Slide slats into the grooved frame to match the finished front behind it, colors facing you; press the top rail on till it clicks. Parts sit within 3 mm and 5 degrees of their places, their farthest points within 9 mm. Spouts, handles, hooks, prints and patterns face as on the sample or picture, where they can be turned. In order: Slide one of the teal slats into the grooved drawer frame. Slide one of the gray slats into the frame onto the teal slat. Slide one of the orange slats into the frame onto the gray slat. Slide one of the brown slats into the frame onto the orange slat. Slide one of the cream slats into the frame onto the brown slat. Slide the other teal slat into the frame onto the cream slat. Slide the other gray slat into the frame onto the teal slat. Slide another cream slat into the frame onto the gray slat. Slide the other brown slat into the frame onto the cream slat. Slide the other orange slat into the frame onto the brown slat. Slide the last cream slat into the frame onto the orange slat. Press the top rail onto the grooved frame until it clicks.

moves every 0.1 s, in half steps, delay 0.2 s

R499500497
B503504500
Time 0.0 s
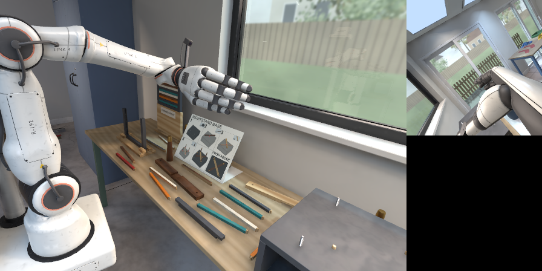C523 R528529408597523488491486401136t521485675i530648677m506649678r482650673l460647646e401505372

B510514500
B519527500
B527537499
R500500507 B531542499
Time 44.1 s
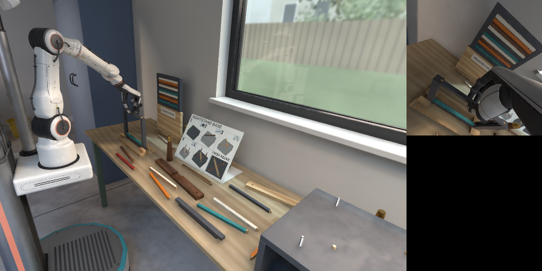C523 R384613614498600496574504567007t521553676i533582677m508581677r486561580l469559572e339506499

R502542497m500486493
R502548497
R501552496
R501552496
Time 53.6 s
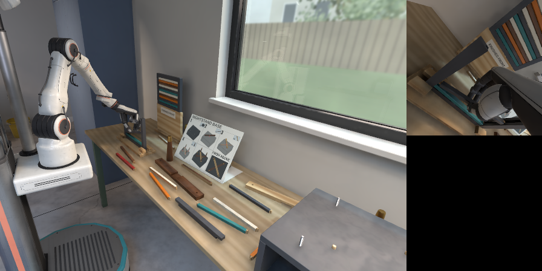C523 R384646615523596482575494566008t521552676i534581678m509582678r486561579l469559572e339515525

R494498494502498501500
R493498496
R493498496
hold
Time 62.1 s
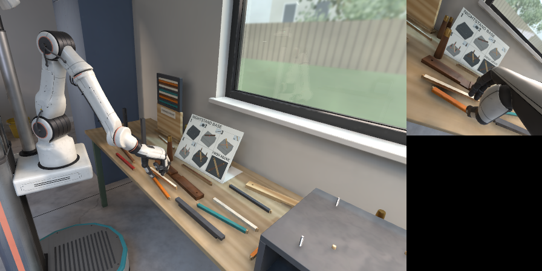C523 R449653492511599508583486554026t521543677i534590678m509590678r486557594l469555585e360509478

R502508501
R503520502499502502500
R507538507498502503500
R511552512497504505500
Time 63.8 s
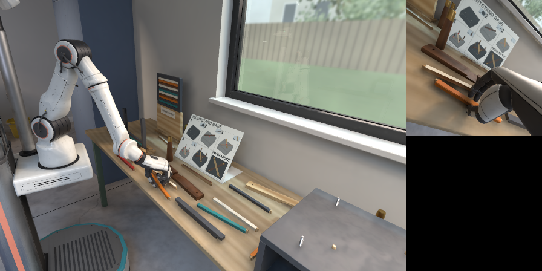C523 R451669493508600506585490552017t521546677i534584678m509584678r486557594l469555585e376516477

Rt504536486i497482494m499482493r500500496
Rr500500496l501501496
Rr500500496l501501497
Rm498485492r500501496l501501497
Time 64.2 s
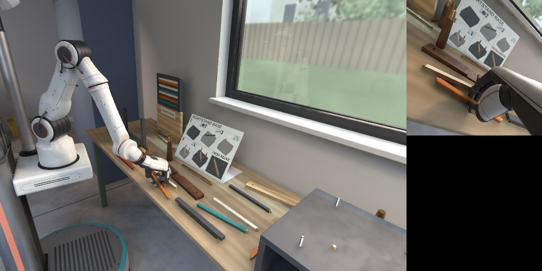C523 R451670493508600506585490552007t522553675i533581677m509582677r486557589l470556581e377516477

R499498502r500501496l500501497
R499486502r499501496l500500497
R500464500r499501496l500501497
R500442500
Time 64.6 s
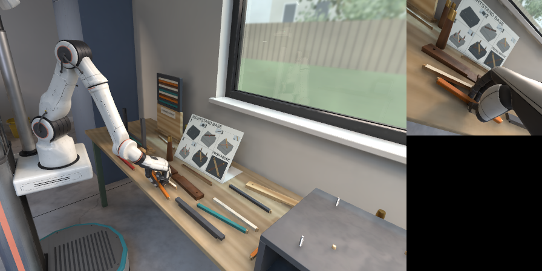C523 R451669494508600506585490552007t521553675i533582677m508582677r486558584l470558576e377516477

R499422504m500485493r500502497l500501497
R499404512501500498500
R500396522
R500396532501500498500r499502499
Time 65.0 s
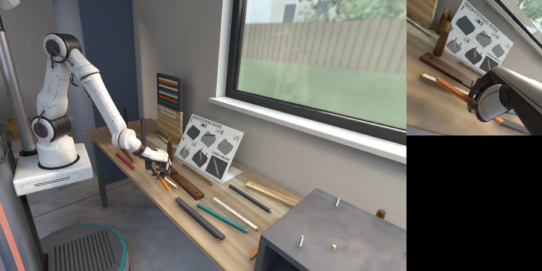C523 R451655494509599506585489552007t521553675i533582677m508582677r486559580l469559573e366511479

R502398540501500498500
R500402550502500497500
R501406559502500497500t503531487
R501412566502500497500
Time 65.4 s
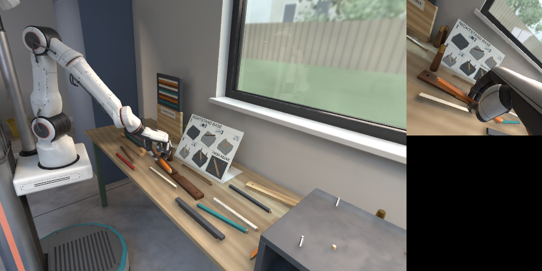C523 R451633502511599506585487552007t522553675i533582677m509582677r485561579l469559572e345506484

R501418573502500497500
R497424580505500496500
R496426584506500494500
R494432588504498493500
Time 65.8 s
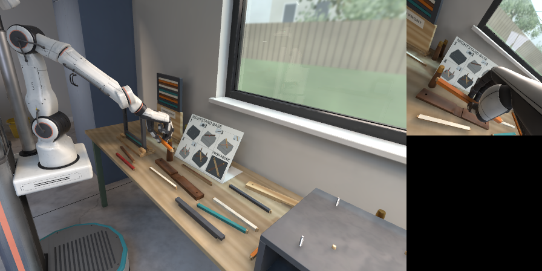C523 R451615517514599507584485552007t521553675i533581677m509582677r485561579l469559572e329505484

R492436591504498493500
R489440591507496493500
R485442594508494491500
R479444595509494490500
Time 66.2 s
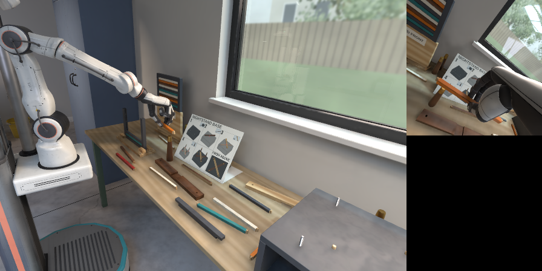C523 R450601536518598509583480552007t521553675i533581677m509582677r485561579l469559572e323506481

R472448595510494492500
R465454595511494495500
R456462593509492497500
R446470591510492500500
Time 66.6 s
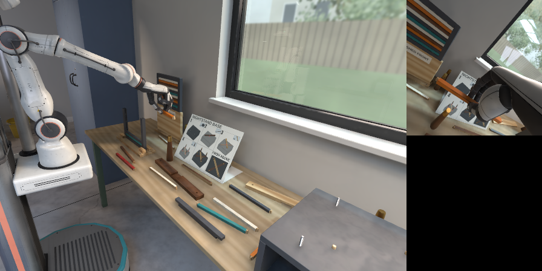C523 R446589557524596515579472554007t521553675i533581677m509582677r485561579l469559572e321506478

R435482586511494502500
R426494581509494504500
R420506576507492504500
R416516571504492505500
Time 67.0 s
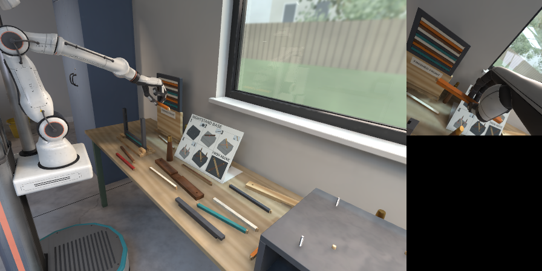C523 R434584576524595521576468556007t521553675i533581677m509582677r485561579l469559572e322507474

R420524562501494503500
R424528555499494502500
R426534552500496500500
R426540549498498499500
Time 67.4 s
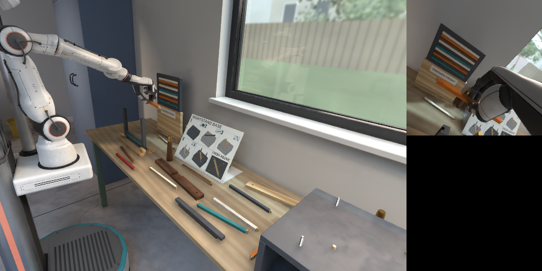C523 R417587591523595523574468559007t521553675i533581677m509582677r485561579l469559572e325507471

R424544548498498496500
R421546548499498494500
R423548547499498494500
R434544540498498496500
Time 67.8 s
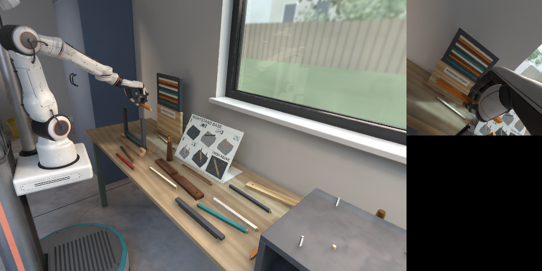C523 R401595602525594522572466561007t521553675i533581677m509582677r485561579l469559572e330506474

R449536529
R467524516
R482514509
Rt502530487
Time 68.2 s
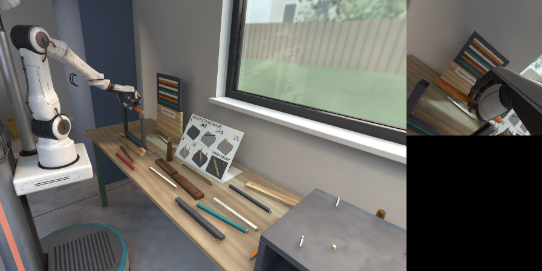C523 R387604610528594521571465561007t521553675i533581677m509582677r485561579l469559572e334505483

hold
hold
hold
hold
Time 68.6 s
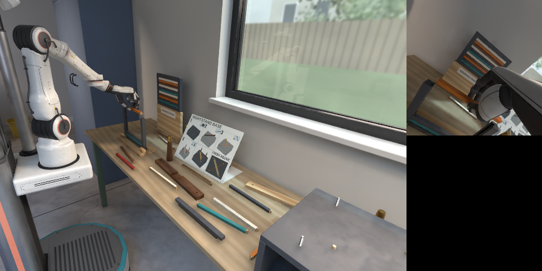C523 R386605611528594521571465562007t521553675i533581677m509582677r485561579l469559572e335505485

R501498496
R502498494
hold
hold
hold
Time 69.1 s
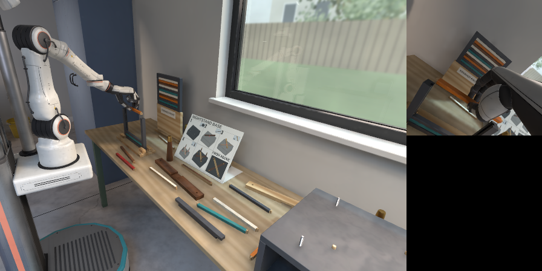C523 R386605611528594521571465562007t521553675i533581677m509582677r485561579l469559572e335505484

R500508500498500496500
R498516503496498495500
R498520503
R500516500498500499500
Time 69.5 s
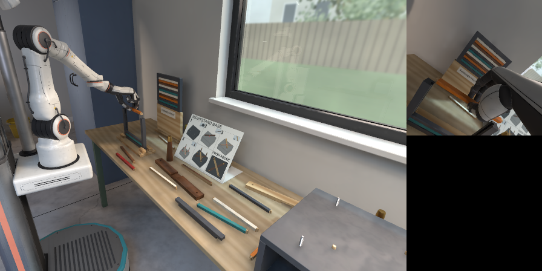C523 R386607611529594520570465562007t521553675i533581677m509582677r485561579l469559572e335505485

R499510494500498500500
R496506495500496500500
R496502499
R497502505502500501500
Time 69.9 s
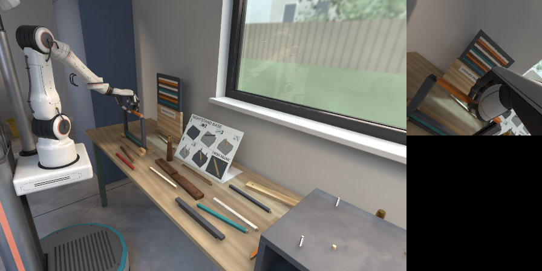C523 R386610611530593520569465564007t521553675i533582677m509582677r485561579l469559572e335505488

R498502503503500502500
R500504500505500503500
R499504497505500503500
R499504497503500502500
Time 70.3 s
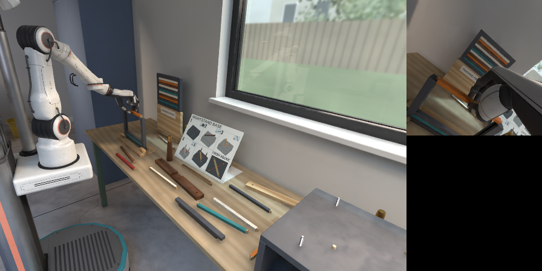C523 R385611612529594521569465563007t521553675i533582677m509582677r485561579l469559572e335505489

R496506495502502501500
R494506491501502503500
R496504492497502505500
R499502494492500509500
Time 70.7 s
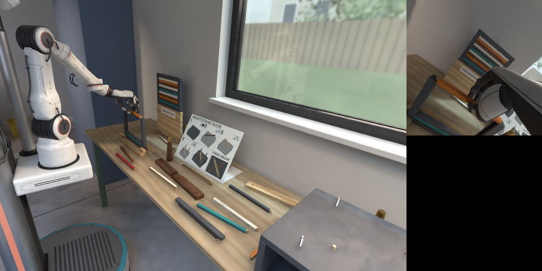C523 R385611611528593523570464561007t521554675i533582677m509582677r485561579l469559572e335505488

R506502499487500515500
R511502502483500522500
R512502503480500523500
R509498504484498520500
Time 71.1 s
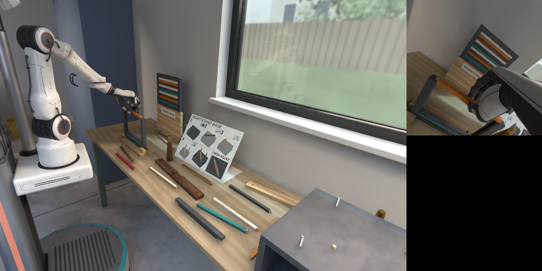C523 R385612612519597516573475563007t521554675i533582677m509582677r485561579l469559572e335505489

R506498502
R503500499498500503500
hold
Rt502529488
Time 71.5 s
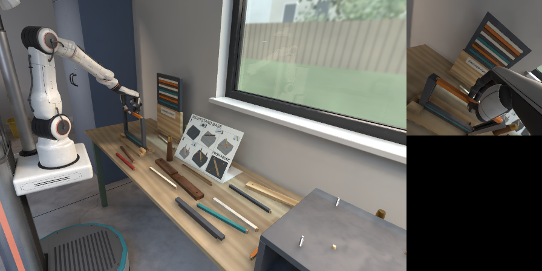C523 R386613612508599507575490566007t521553675i533582677m509582677r485561579l469559572e337505493

hold
hold
R499506497
R499514497
R501526498
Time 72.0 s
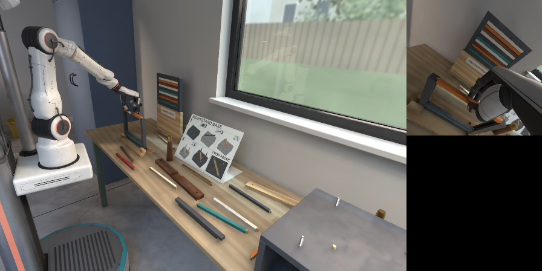C523 R386613612508599506575490565007t521553675i533582677m509582677r485561579l469559572e337505493

R500536500
R500548500
R499556497
R499554497
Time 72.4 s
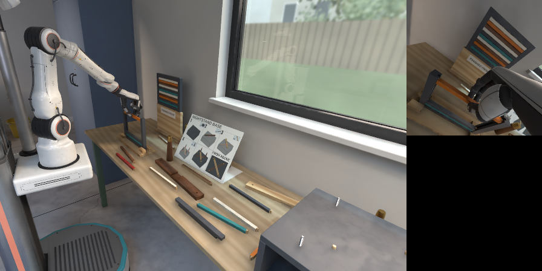C523 R386618612508599506575490565007t521553675i533582677m509582677r485561579l469559572e338506496

R499544497
R499528497
R501516498500500500500
R501506498
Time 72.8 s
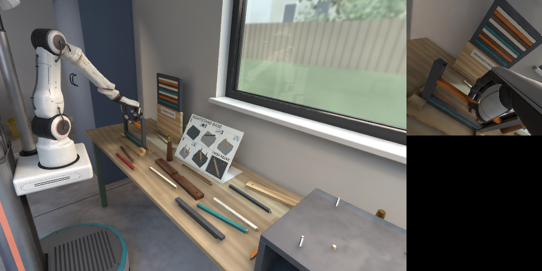C523 R386630612508599506575490565007t521553675i533582677m509582677r485561579l469559572e339507503

hold
hold
Rt502528489
hold
R499502497
